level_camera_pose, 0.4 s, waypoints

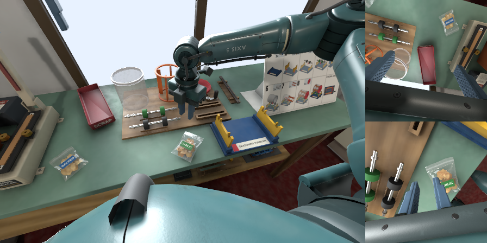R 13 360 361, 0 100 0, 80 0 -61, 26. L -298 83 323, 0 100 0, -97 0 -26, 110. Base. Head -15 48. Camera 478, 0 74 67, 100 0 0
R503590340500600500580500439026 L426521331500600500403500474110 B500500500 E500500

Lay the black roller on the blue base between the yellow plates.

R482595347500600500545500411026 L425521331500600500403500474110
